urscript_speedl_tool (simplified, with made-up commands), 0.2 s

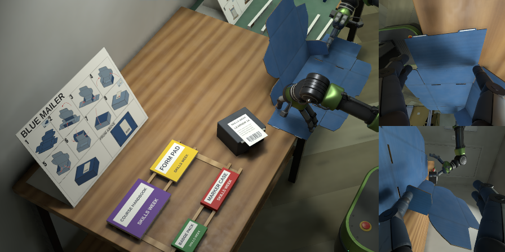R 526 1337 1572, -45 -2 -89, 15 -99 -5, 118, tips 0 -68 145, 12 67 147, -12 67 147. L 358 1407 1234, 17 97 15, -73 2 68, 123, tips 0 71 145, 12 -70 146, -12 -67 147. Base. Camera 1444, 0 76 65, 100 0 0

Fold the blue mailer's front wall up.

right: speedl(in_tool([0.004, 0.004, 0.001, 0.00, 0.00, 0.00]), a=5)
right: rq_move(15)
right: set_thumb([0.000, 0.000, 0.000])
right: set_index([0.000, 0.000, 0.000])
right: set_middle([0.000, 0.000, 0.000])
left: speedl(in_tool([-0.064, -0.063, -0.006, -0.06, 0.26, 0.53]), a=5)
left: rq_move(13)
left: set_thumb([0.000, 0.000, 0.000])
left: set_index([0.000, 0.000, 0.000])
left: set_middle([0.000, 0.000, 0.000])
set_base([0.000, 0.000, 0.00])
